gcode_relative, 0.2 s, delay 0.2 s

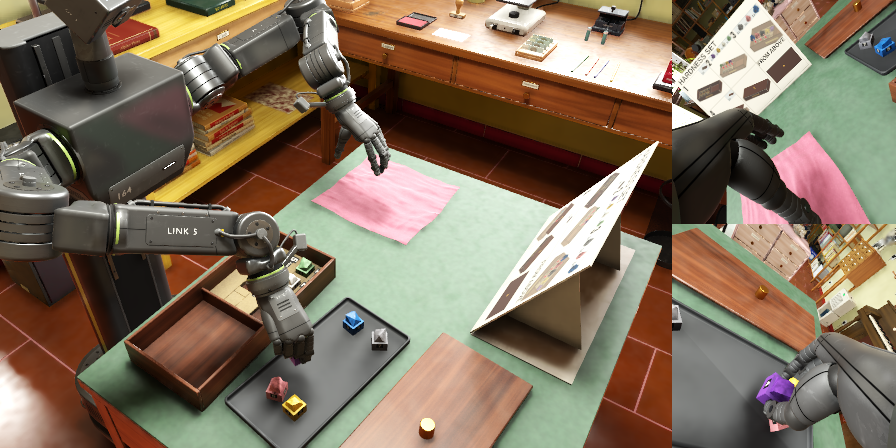R 612 -140 895, 1 0 -100, 93 -38 1, 11, tips 13 22 104, 13 56 105, 6 36 55, -8 34 50, -18 33 45. L 461 259 970, 0 0 -100, -100 0 0, 81, tips 13 10 103, 18 -89 104, 3 -90 105, -11 -90 102, -24 -88 86. Base. Camera 984 -570 1630, -44 63 -64, 82 57 0

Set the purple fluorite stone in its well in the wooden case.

T1 G91 G1 X-39.2 Y17.8 Z-0.6 A-0.1 B-0.1 C6.2 S0.0
T1 M100 (middle) 0.0 1.0 -0.5
T1 M100 (ring) 0.1 0.9 -1.5
T1 M100 (little) -0.2 1.0 -0.5
